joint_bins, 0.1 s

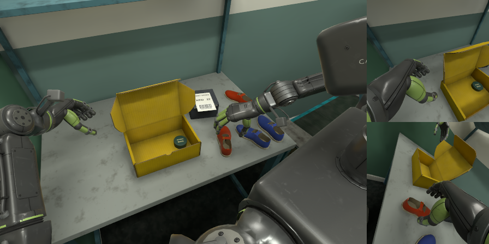R joints 87 72 -103 140 53 -38 31, 359 -141 81, 13 12 -98, 63 76 18, 72, tips 15 3 124, 21 90 126, 4 91 125, -13 91 122, -28 93 108. L joints 57 51 -31 83 92 -73 12, 563 259 201, -9 -55 -83, -96 28 -8, 60, tips 15 -9 124, 21 -84 125, 4 -85 125, -13 -85 121, -27 -86 109. Torso joints 362. Base. Camera 37 305 657, 57 -42 -71, -59 -81 1

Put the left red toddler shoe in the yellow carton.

118 129 128 126 112 132 137 165 128 128 128 128 128 128 128 128 128 128 128 128 128 128 128 128 128 128 128 128 128 128 159 128 128 128 128 128 128 128 128 128 128 128 128 128 128 128 128 128 128 128
